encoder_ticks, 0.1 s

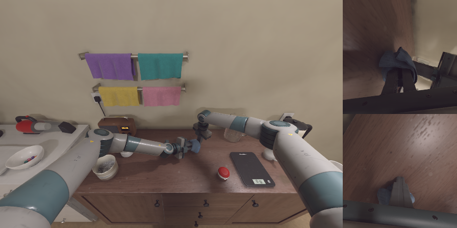R joints 77 28 -97 70 83 -74 102, 711 -205 123, 0 0 -100, -85 -53 0, 0. L joints 71 13 -113 83 -27 -19 -141, 686 -168 148, 49 -77 -40, 49 -14 86, 12. Torso joints 751. Base. Head 0 35. Camera 144 -1 801, 82 0 -58, 0 -100 0
2924,2362,946,2850,2993,1210,3213,0,2857,2201,757,2997,1736,1828,443,12,751,0,0,2048,2048,2445

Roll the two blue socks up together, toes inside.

2920,2359,943,2848,2991,1213,3213,4,2860,2213,756,3014,1734,1824,442,16,750,0,0,2048,2047,2445
